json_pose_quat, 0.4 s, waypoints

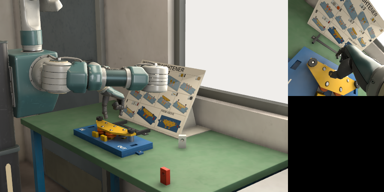R 424 47 100, 0 1 -100, 100 -3 0, 40, tips 15 8 124, 15 84 125, 6 43 74, -10 41 66, -21 40 59. Base. Camera -572 -1427 602, 60 76 -23, 78 -62 -2
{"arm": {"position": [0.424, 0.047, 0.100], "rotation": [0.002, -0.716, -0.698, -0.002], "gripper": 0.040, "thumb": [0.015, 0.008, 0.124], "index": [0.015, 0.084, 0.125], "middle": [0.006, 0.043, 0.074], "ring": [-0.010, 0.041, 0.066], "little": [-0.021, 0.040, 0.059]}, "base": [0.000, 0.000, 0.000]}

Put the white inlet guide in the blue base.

{"arm": {"position": [0.471, -0.055, 0.100], "rotation": [0.000, -0.797, -0.604, 0.000], "gripper": 0.024, "thumb": [0.015, 0.015, 0.124], "index": [0.015, 0.075, 0.125], "middle": [0.007, 0.043, 0.074]}, "base": [0.000, 0.000, -0.001]}
